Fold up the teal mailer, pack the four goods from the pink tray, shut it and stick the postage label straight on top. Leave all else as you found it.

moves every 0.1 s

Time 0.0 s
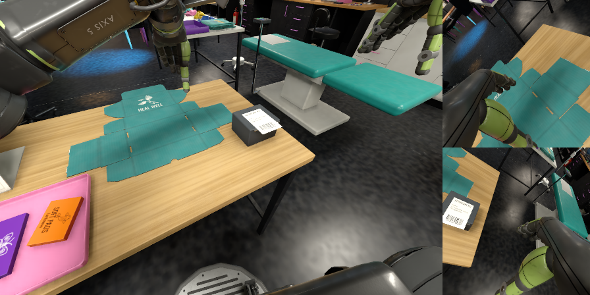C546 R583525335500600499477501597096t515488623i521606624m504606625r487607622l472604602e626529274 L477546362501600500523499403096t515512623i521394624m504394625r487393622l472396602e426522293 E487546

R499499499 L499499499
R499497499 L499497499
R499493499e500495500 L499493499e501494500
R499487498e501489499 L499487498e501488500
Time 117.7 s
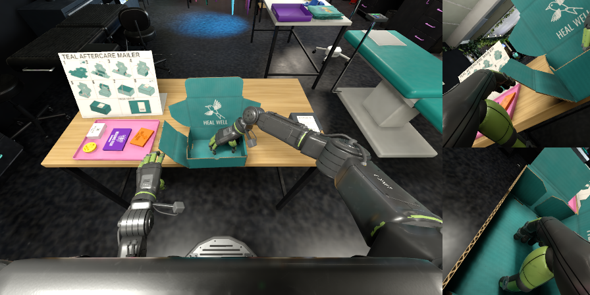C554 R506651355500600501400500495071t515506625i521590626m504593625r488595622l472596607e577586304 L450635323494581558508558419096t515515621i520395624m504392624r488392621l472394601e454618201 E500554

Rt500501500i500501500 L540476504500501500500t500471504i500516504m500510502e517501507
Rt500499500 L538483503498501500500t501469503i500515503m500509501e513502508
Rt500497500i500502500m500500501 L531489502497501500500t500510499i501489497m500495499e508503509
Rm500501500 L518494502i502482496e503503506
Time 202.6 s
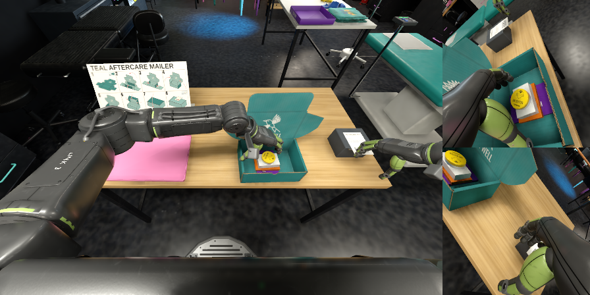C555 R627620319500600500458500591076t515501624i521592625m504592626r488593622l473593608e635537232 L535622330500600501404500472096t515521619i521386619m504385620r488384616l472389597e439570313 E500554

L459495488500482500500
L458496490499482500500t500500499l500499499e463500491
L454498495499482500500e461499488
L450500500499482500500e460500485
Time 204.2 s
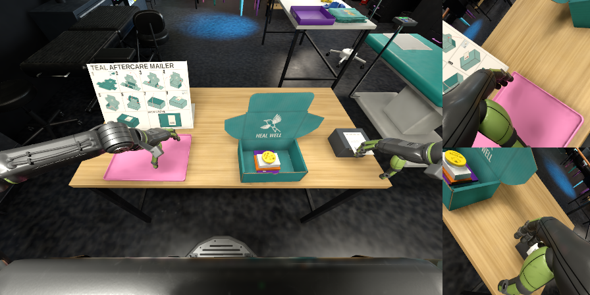C555 R628620319500600500458500591076t515501624i521592625m504592626r488593622l473593608e636537232 L448628339500600500460500408096t515521618i521385619m504385620r488384616l472390598e379565273 E500554

L448508508500491500500e487489477
L448508508500491500500e489490479
L447509507500491500500e490491479
L447508507500490500500
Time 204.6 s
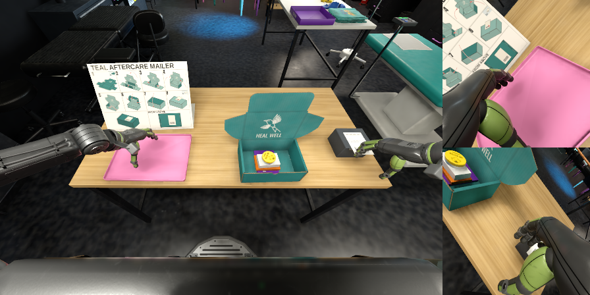C555 R628620319500600500458500591076t515501624i521592625m504592626r488593622l473593608e636537232 L426633342500600500473500404096t515521618i521385619m504385620r488384616l472390598e374561264 E500554

L448508507500490500500
L448508507500491500500
L448508507500491501500
L448508508501491501500
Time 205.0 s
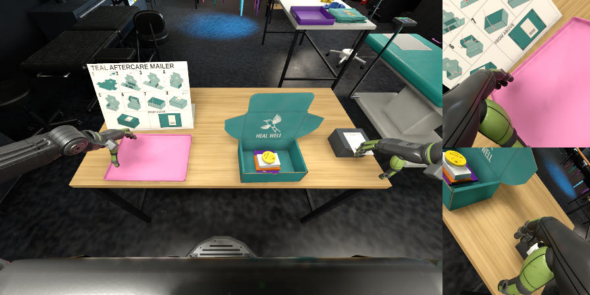C554 R628620319500600500458500591076t515501624i521592625m504592626r488593622l473593608e636537232 L403636346500600500487500401096t515521618i521385619m504385620r488384616l472390598e372559258 E500554

L448508508501491500500
L447508507500490500500
L448508507500490500500
L452507507500492500500
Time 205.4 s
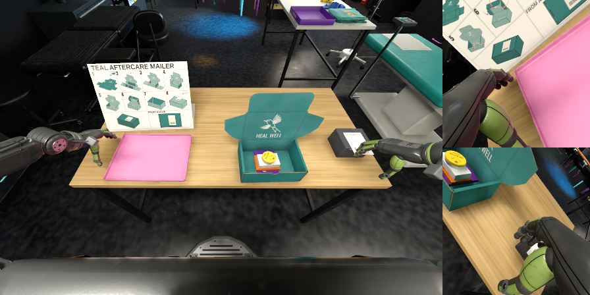C554 R628620319500600500458500591076t515501624i521592625m504592626r488593622l473593608e636537232 L381640349500600500501500400096t515521618i521385619m504385620r488384616l472390598e372559258 E500554

L470503504501495501500
hold
L500499499
L501499499500500500500
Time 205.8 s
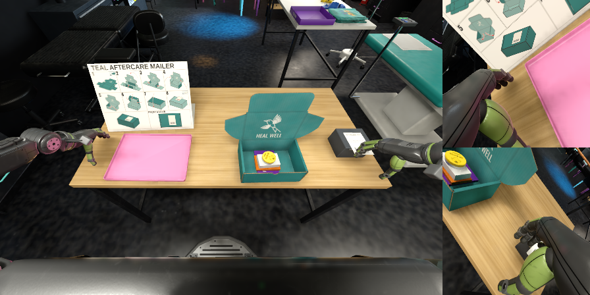C554 R628620319500600500458500591076t515501624i521592625m504592626r488593622l473593608e636537232 L376641350500600500504500400096t515521618i521385619m504385620r488384616l472390598e372560258 E500554

hold
hold
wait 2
L501499499
hold
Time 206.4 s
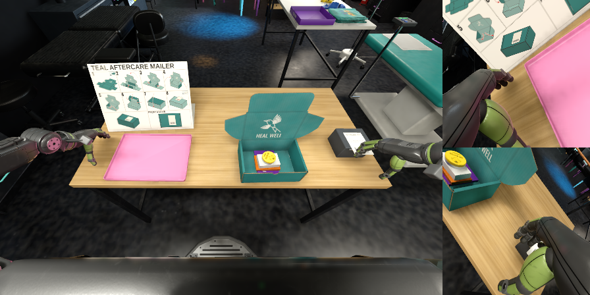C554 R628620319500600500458500591076t515501624i521592625m504592626r488593622l473593608e636537232 L376641350500600500504500400096t515521618i521385619m504385620r488384616l472390598e372560258 E500554

hold
hold
L502514499
L504527499e505508512
L506529498
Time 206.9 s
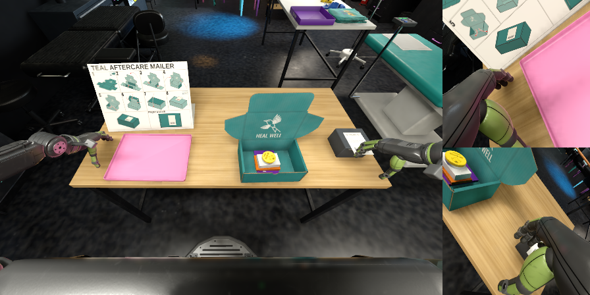C554 R628620319500600500458500591076t515501624i521592625m504592626r488593622l473593608e636537232 L377645350500600500504500400096t515521618i521385619m504385620r488384616l472390598e373562261 E500554

L508521500
L512513498
L515503499
L518498499
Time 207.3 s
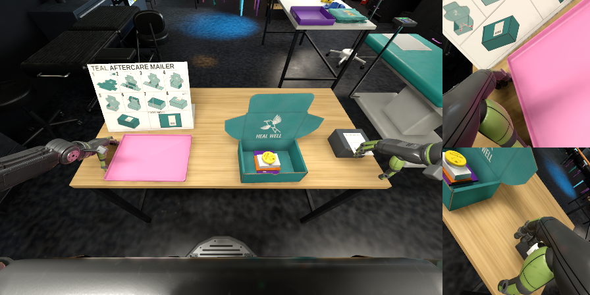C555 R628620319500600500458500591076t515501624i521592625m504592626r488593622l473593608e636537232 L382654350500600500504500400096t515521618i521385619m504385620r488384616l472390598e375565263 E500554

L523499499
L530499499
L535499499
L537499499
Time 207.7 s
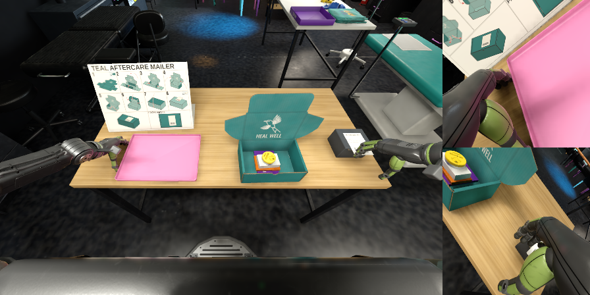C555 R628620319500600500458500591076t515501624i521592625m504592626r488593622l473593608e636537232 L394654350500600500504500400096t515521618i521385619m504385620r488384616l472390598e375567263 E500554

L536499499
L536499498
L536499498e505507509
L536499499e507507513
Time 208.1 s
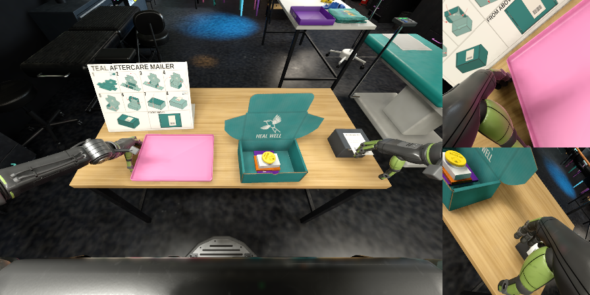C555 R628620319500600500458500591076t515501624i521592625m504592626r488593622l473593608e636537232 L410654350500600500504500400096t515521618i521385619m504385620r488384616l472390598e377570266 E500554

L536499499
L534499499
L531500498
L525499499
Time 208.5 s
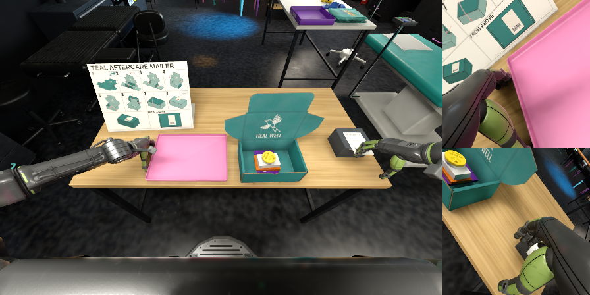C555 R628620319500600500458500591076t515501624i521592625m504592626r488593622l473593608e636537232 L424653350500600500504500400096t515521618i521385619m504385620r488384616l472390598e381574271 E500554

L518499499
L509499499
L503499499
hold
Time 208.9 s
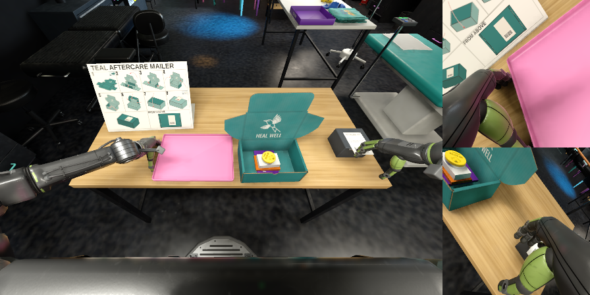C555 R628620319500600500458500591076t515501624i521592625m504592626r488593622l473593608e636537232 L430653350500600500504500400096t515521618i521385619m504385620r488384616l472390598e382576273 E500554

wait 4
L498499499
hold
hold
hold
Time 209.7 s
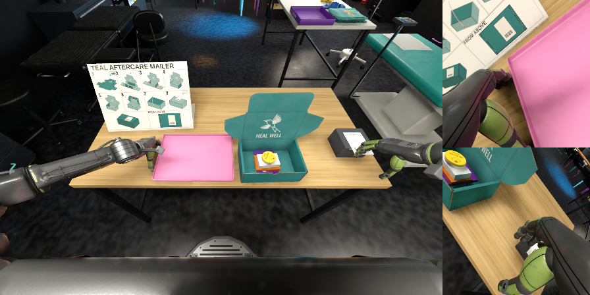C555 R628620319500600500458500591076t515501624i521592625m504592626r488593622l473593608e636537232 L429653350500600500504500400096t515521618i521385619m504385620r488384616l472390598e382576273 E500554

L495485499
L491469498500501500500t500495503i500506504m500505504r500506504l500508505
L492456496500503500500t500489505i500512506m500511505r500512505l500514508
L497453492500507500500t500489505i500515505m500512504r500512504
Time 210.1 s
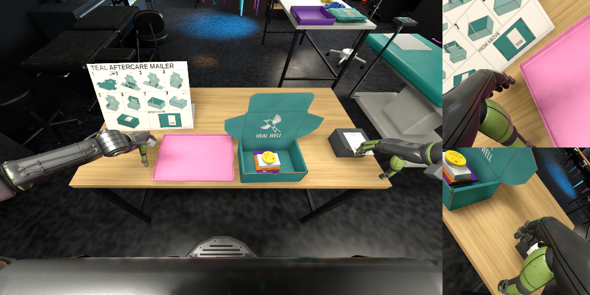C555 R628620319500600500458500591076t515501624i521592625m504592626r488593622l473593608e636537232 L427640349500600500501500400096t515514622i521394624m504393624r488393621l473403606e379570270 E500554

L499460487500512500500t500491504i500513503m500511502r500511502l500511505
L500471483500516500500t500494502i500511501m500512501r500513501l499513502
L500477481500518500500t500493501i500512500m500513501r499512500l499512501
L499478481499519500500t500492500i500511500m500512500r499511500l500511500
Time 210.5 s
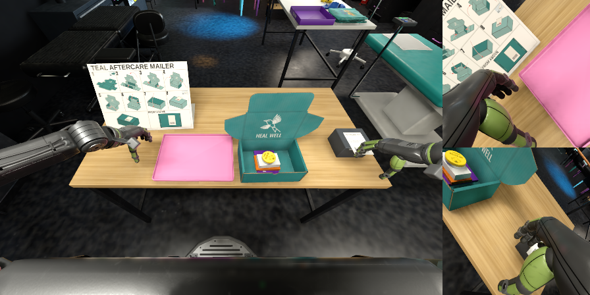C554 R628620319500600500458500591076t515501624i521592625m504592626r488593622l473593608e636537232 L427627342499600500477500403079t515504625i521411626m504409626r487409622l472419609e374562263 E500554

L499478481499519499500t500489500i500510500m500512500r500511500l500511500
L499479482500518499500t500490500i500511500m500512500r500512500l500511500
L499486489500511500500t500490500i500511500m500512500r500512500l500511500
L500495496500504500500t500490500i500512500m500512500r500512500l500512500
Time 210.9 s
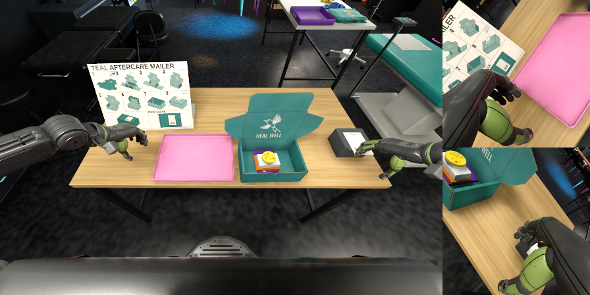C554 R628620320500600500458500591076t515501624i521592625m504592626r488593622l473593608e636537233 L427620336500600500457500410051t515491625i521425626m504424626r487424622l472434610e371556256 E500554

Lt500490500i500513500m500513500r500512500l500506500
Lt500489500i500513500m500513500r500513500l500505500
Lt500488500i500512500m500513500r500513500
Lt500487500i500507500m500506500r500506500
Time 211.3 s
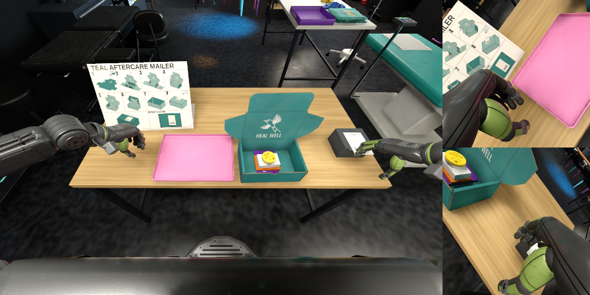C555 R628620319500600500458500591076t515501624i521592625m504592626r488593622l473593608e636537232 L427620336500600500457500410021t515477625i521441626m504441626r487440622l472440610e371556256 E500554

Lt500487499i500504499m500505499r500505500
Lt501493499i500503499
Lt502487496i499508497m500505498 B500495500
Lt500496500i500500501m500501500 B499485499
